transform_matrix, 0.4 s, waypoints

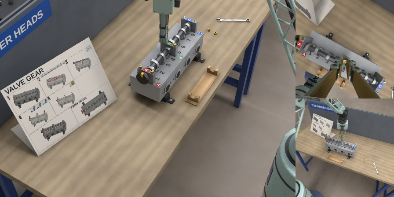R 763 -198 203, 1 0 -100, 35 -94 0, 12. Camera 59 1106 1438, 35 -58 -74, -86 -51 0
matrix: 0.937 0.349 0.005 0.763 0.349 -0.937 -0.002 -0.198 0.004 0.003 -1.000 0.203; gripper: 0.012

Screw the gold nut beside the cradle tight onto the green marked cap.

matrix: 0.956 -0.294 0.001 0.763 -0.294 -0.956 0.001 -0.198 0.001 -0.001 -1.000 0.203; gripper: 0.000
